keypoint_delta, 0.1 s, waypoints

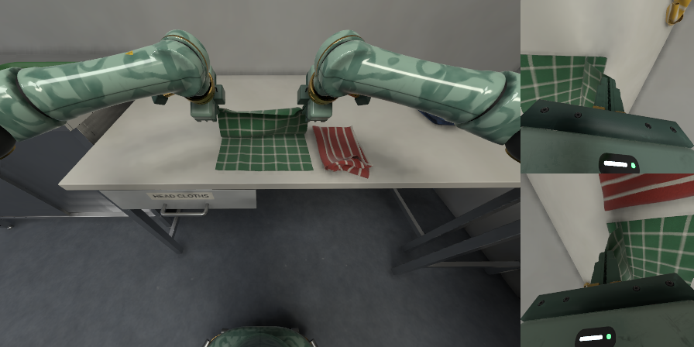R 132 259 454, -1 75 66, 0 66 -75, 2. L -128 259 454, -1 75 67, 0 -67 75, 2. Base. Head 0 50. Camera 1194, 0 77 64, 100 0 0

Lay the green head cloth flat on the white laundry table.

R500529471500497503500503496 L500530470500496504500502498 B500500500 E499500
